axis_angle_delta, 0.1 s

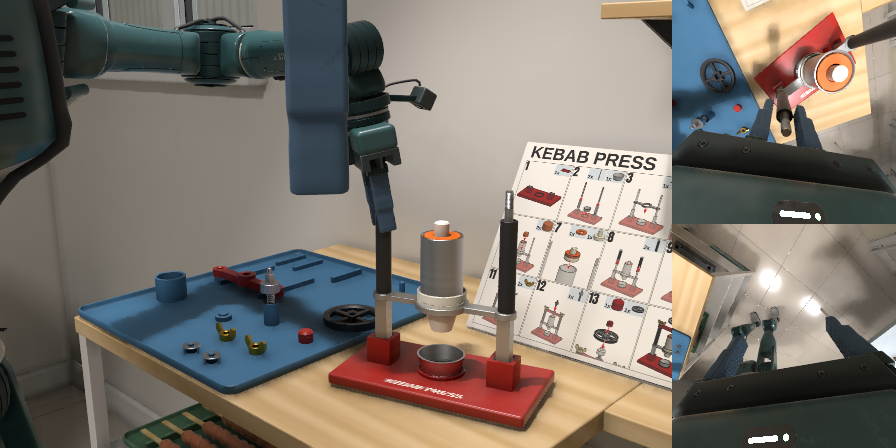R 378 -325 383, 0 0 -100, 0 -100 0, 110. L 459 258 208, 18 3 -98, 15 -99 0, 30. Base. Camera 376 -652 425, 3 97 -24, 100 -3 -2

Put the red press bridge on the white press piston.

right position: 0.0 0.0 0.0
left position: 0.0 0.0 1.0
base: 0.0 0.0 0.0
